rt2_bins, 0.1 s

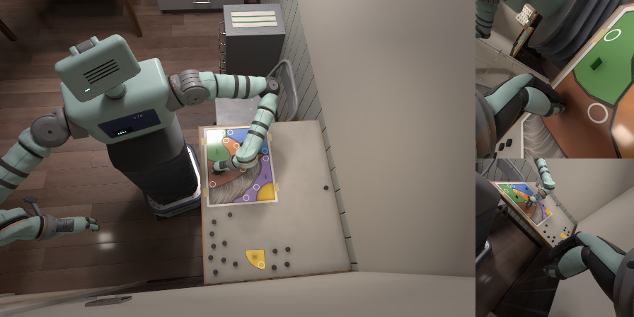R 401 -198 283, 0 1 -100, 27 96 0, 15, tips 13 25 105, 18 53 105, 3 54 105. L 287 258 20, 2 -4 -100, 28 96 -3, 3, tips 13 -31 105, 18 -47 106, 3 -47 105. Base. Camera 648 151 1137, -33 17 -93, 36 93 4

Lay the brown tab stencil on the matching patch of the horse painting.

0 128 128 128 128 128 128 207 128 128 128 128 128 128 128 128 128 128 128 128 128 128 128 210 128 130 128 128 126 128 128 126 128 128 128 128
